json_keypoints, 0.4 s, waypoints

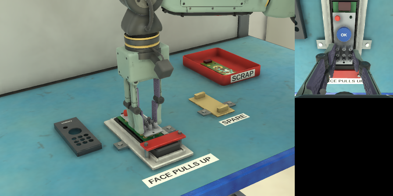R 669 228 932, 0 0 -100, -8 -100 0, 33. Camera 65 623 1319, 75 -50 -43, -57 -82 -5
{"arm": {"points": [669.7, 228.1, 1052.2, 671.4, 254.8, 932.3, 667.2, 201.7, 932.2]}}

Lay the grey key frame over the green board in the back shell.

{"arm": {"points": [669.5, 227.2, 1047.2, 670.9, 251.5, 927.2, 667.0, 203.1, 927.1]}}
